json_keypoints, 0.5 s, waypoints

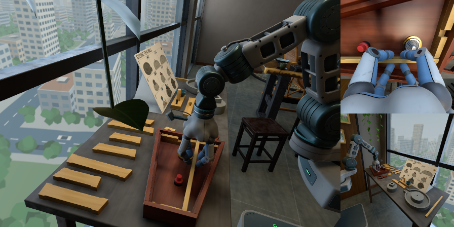R 532 188 47, 0 0 -100, -64 -77 0, 30, tips 0 -24 157, 24 0 157, 0 24 158, -24 0 157. Base. Camera 478 739 482, 24 -85 -46, -94 -31 10
{"arm": {"points": [532.6, 188.2, 167.1, 548.4, 207.2, 47.1, 516.6, 169.0, 47.1], "thumb": [0.0, -24.4, 157.3], "index": [24.4, 0.0, 157.2], "middle": [0.0, 24.2, 157.5], "ring": [-24.1, 0.0, 157.2]}, "base": [0.0, 0.0, 0.000]}

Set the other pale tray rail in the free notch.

{"arm": {"points": [533.5, 175.1, 243.3, 549.4, 194.1, 123.3, 517.6, 155.9, 123.3], "thumb": [0.0, -24.6, 157.8], "index": [24.6, 0.0, 157.1], "middle": [0.0, 24.4, 157.5], "ring": [-24.5, 0.0, 157.8]}}
